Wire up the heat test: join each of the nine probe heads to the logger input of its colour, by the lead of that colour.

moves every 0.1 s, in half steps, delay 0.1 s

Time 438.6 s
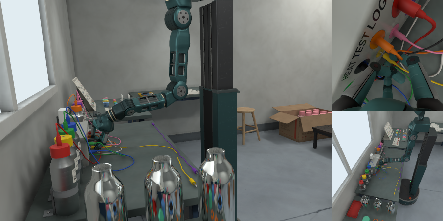C512 R414600552453588504585544529021t500529606i512507651m488507652e514544583

Ri504502500m497502500
Ri507504500m493504500
Ri509505499m491505499
Ri506503500
Rt500500499i500500501m499501501
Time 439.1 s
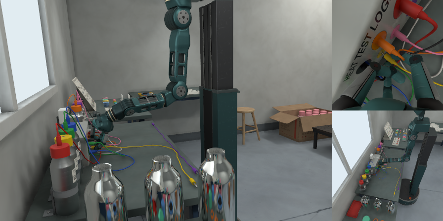C512 R413600552452588504585545529031t500529607i519511651m482510651e514544583

Ri496498502m503498502
hold
hold
Rt500500501
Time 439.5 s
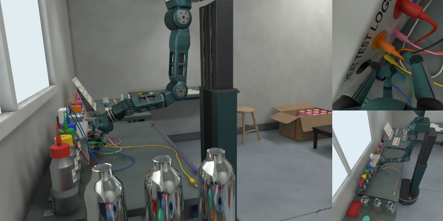C512 R413600552452588504585545529029t500529606i517510653m484510652e514544583

hold
hold
R511502504
R524504507500498500500
R524506507
